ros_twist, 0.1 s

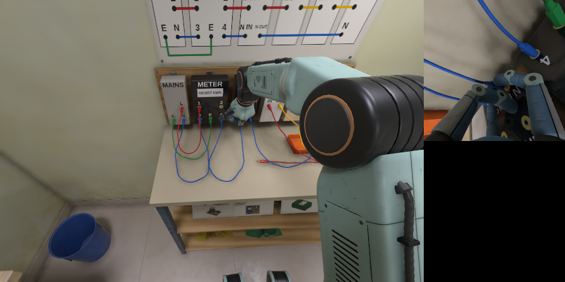R 632 61 69, 33 0 -95, 95 -2 33, 18, tips 0 28 102, 11 1 131, -11 1 131. Base. Camera 74 206 535, 70 -4 -72, -6 -100 0

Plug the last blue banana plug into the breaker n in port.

twist: {linear: {x: 0.021, y: 0.004, z: -0.003}, angular: {x: -0.05, y: -0.24, z: -0.02}}
gripper: {position: 0.003}
thumb: {thumb_x: 0.000, thumb_y: 0.000, thumb_z: 0.000}
index: {index_x: 0.000, index_y: 0.000, index_z: 0.000}
middle: {middle_x: 0.000, middle_y: 0.000, middle_z: 0.000}
cmd_vel: {linear: {x: 0.000, y: 0.000}, angular: {z: 0.00}}
